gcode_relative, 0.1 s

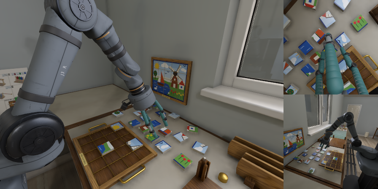R 614 -86 69, 33 -24 -91, -12 -97 21, 70. Base. Camera 218 -410 431, 63 68 -37, 73 -68 -1

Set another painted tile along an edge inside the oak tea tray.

G91 G1 X19.9 Y-8.0 Z0.5 A-0.1 B-0.3 C5.9 S70.3
